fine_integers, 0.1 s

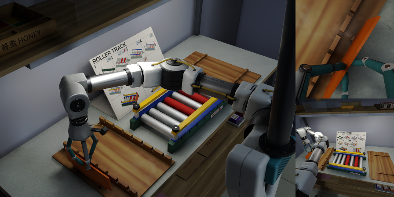R 567 180 910, 0 0 -100, 1 100 0, 13, tips 0 -4 198, 15 9 200, -15 9 200. Base. Camera -117 654 1815, 51 -61 -61, -77 -64 -1
56696,18012,91036,-160,-31394,24,1336,0,-373,19794,1531,911,19952,-1509,923,20000,0,0,0

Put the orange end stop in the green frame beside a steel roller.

56047,17122,94293,-153,-31395,23,0,0,773,19375,1231,6,19755,-1313,27,19788,8,17,0
